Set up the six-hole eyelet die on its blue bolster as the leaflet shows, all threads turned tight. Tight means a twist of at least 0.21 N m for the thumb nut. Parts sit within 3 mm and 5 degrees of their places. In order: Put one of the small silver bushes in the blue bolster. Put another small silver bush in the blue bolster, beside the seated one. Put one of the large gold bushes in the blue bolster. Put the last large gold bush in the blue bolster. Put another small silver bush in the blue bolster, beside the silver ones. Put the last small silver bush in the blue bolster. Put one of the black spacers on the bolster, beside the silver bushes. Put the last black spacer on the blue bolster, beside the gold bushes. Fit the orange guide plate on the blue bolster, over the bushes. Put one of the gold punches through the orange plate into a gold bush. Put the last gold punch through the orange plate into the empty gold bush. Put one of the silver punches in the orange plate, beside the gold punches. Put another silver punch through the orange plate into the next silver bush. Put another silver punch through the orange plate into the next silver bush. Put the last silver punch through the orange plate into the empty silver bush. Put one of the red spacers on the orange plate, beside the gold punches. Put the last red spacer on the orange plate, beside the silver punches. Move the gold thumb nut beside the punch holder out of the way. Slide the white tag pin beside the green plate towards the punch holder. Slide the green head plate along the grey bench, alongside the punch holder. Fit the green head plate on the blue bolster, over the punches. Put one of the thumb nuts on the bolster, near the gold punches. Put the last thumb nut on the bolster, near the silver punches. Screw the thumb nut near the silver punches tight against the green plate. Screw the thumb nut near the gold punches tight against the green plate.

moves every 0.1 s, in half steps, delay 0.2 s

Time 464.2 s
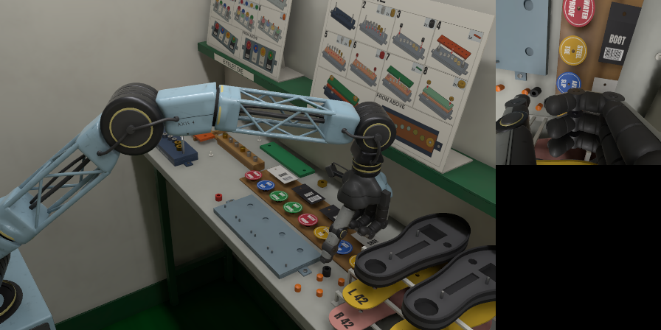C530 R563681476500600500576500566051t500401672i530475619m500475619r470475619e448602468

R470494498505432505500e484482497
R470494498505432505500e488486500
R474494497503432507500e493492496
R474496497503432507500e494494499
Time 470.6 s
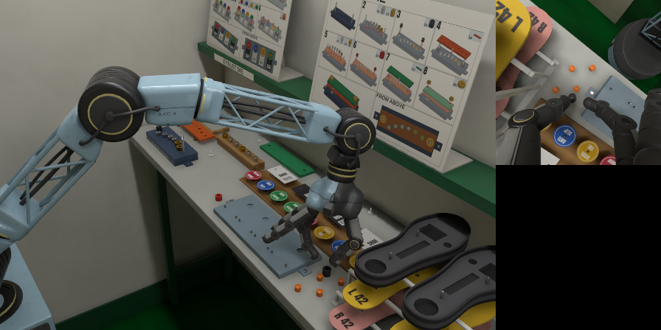C530 R543682461484596479408493539022t500474675i530621660m500519677r470622659e441594465

hold
R500500500i500503497
hold
hold
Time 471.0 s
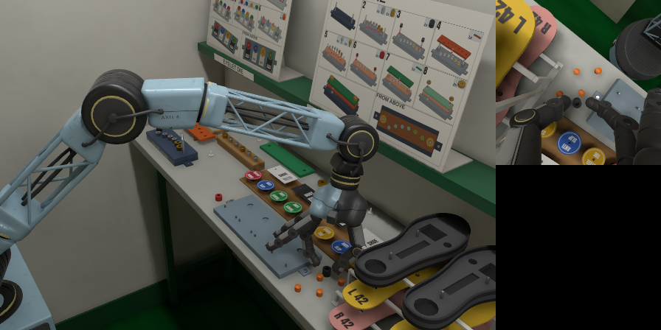C530 R544684460484596479408494539026t500474676i530621660m500523678r470625657e442595465

hold
R500500500500502500500i500503497
R500500500500504500500
hold
Ri500503497
Ri500503497
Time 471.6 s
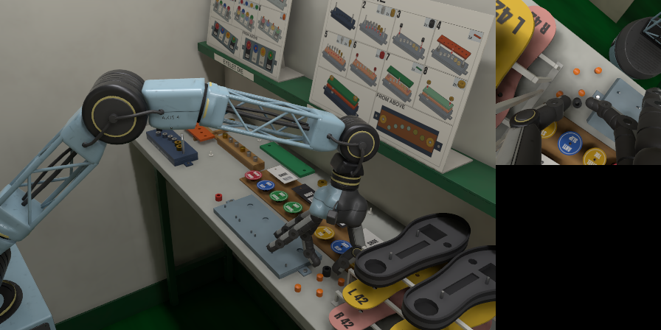C530 R544684460484596479409494540026t500474676i530619662m500523678r470625657e442595465

Ri500503497
Ri500503497
Ri500504496
hold
Ri500506495
R500500502
R502502509
R505506515i500505496
R505512513i500505496
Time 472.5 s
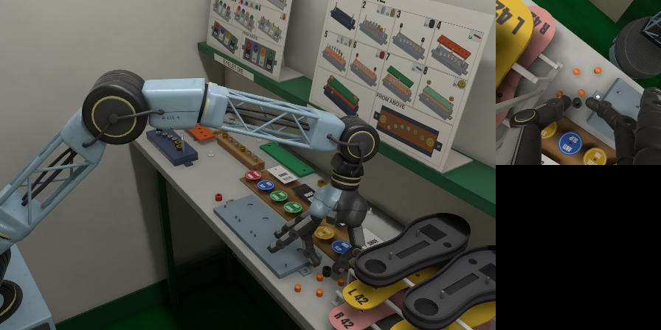C530 R544684460484596479409494541026t500474676i530617664m500523678r470625657e442595466

R503516507i500505496
R500516500i500504496
R500514500i500503497
R500508500
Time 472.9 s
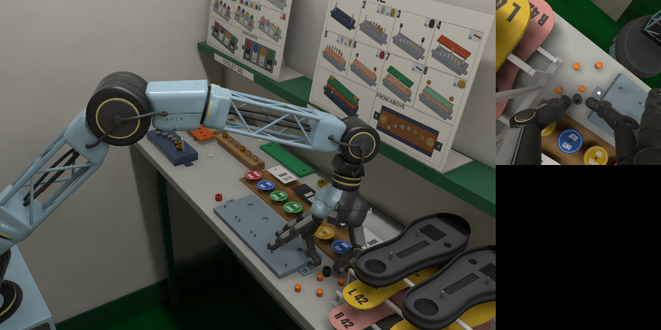C530 R545687462484596479409494541026t500474676i530622660m500523678r470625657e444597467

R500504500
R498502500
hold
hold
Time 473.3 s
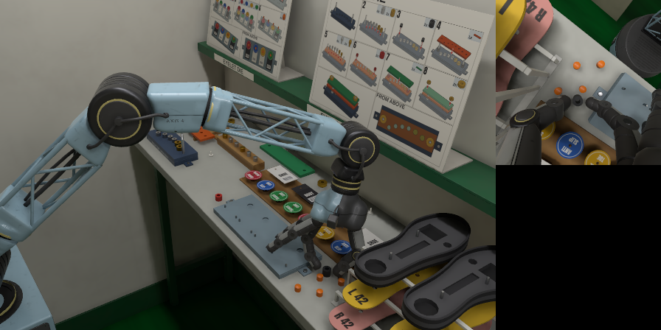C530 R545689462484596479409494541026t500474676i530624657m500523678r470625657e444597467

R500500500
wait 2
Rt500503500m500497500
Rt500504500m500496500
Rt500504500
Rt500504500m500496500
Rt500504500m500496500
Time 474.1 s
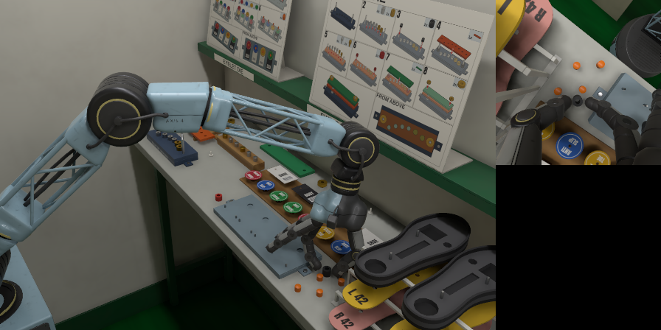C530 R545689462484596479409494541022t500476676i530624657m500521678r470625657e444597467

Rt500504500m500496500
Rt500500501m500499500
Rt500502499i500497502m500495498r500497503
Rt500504498i500493506m500491497r500493506
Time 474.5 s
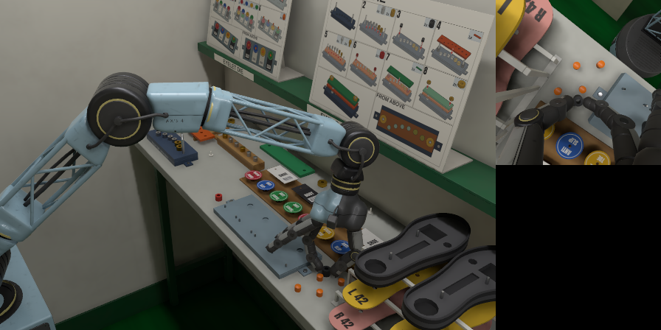C530 R545689462484596479409494541015t500480676i530624657m500518678r470625657e444597467

Rt500505498i500493506m500492497r500493506
Rt500506498i500492506m500492497r500492506
Ri500492506r500492506
Ri500492506r500492506
